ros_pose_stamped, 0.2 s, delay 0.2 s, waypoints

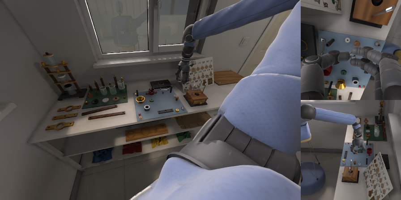R 515 -726 181, 1 3 -100, -93 38 0, 0, tips 0 -13 158, 15 11 160, -15 9 159. Base. Camera 117 -63 628, 57 -48 -66, -65 -76 0
pose: {position: {x: 0.5149, y: -0.7263, z: 0.1813}, orientation: {x: -0.558, y: 0.829, z: 0.010, w: 0.014}}
gripper: {position: 0.0004}
thumb: {thumb_x: 0.0000, thumb_y: -0.0132, thumb_z: 0.1580}
index: {index_x: 0.0152, index_y: 0.0105, index_z: 0.1599}
middle: {middle_x: -0.0152, middle_y: 0.0090, middle_z: 0.1592}
base: {forward: 0.0000, left: 0.0000, turn_left: 0.000}

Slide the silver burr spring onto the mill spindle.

pose: {position: {x: 0.4490, y: -0.7884, z: 0.2113}, orientation: {x: -0.555, y: 0.832, z: 0.010, w: 0.009}}
gripper: {position: 0.0000}
thumb: {thumb_x: 0.0000, thumb_y: -0.0122, thumb_z: 0.1576}
index: {index_x: 0.0152, index_y: 0.0088, index_z: 0.1593}
middle: {middle_x: -0.0152, middle_y: 0.0087, middle_z: 0.1593}
base: {forward: 0.0000, left: 0.0004, turn_left: 0.000}
